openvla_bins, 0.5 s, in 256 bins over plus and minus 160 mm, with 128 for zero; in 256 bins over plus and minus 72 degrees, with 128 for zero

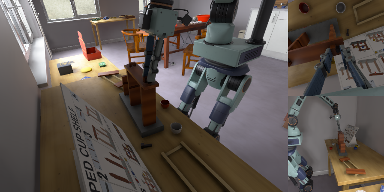R 17 -74 503, -15 87 46, 39 48 -78, 25. Base. Camera 459, -5 -84 -54

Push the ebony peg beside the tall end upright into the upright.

128 128 128 128 128 128 72 128 128 128
